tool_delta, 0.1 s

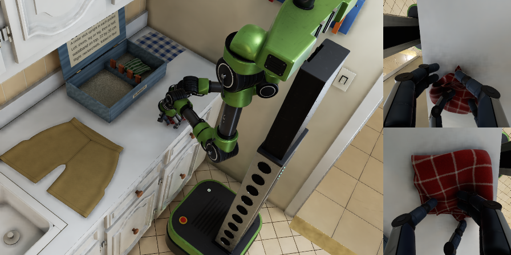R 144 1520 1353, 0 100 -5, 74 -3 -68, 37, tips 0 -27 145, 12 26 147, -12 26 147. L 138 1517 1269, 28 96 5, -82 22 52, 29, tips 0 23 145, 12 -23 147, -12 -23 147. Base. Camera 1539, 12 77 63, 99 -15 0

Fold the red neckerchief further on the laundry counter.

R500500502500500500495t500504499i500497500m500497499 L500499503501500500503t500503501i500500500m500500500
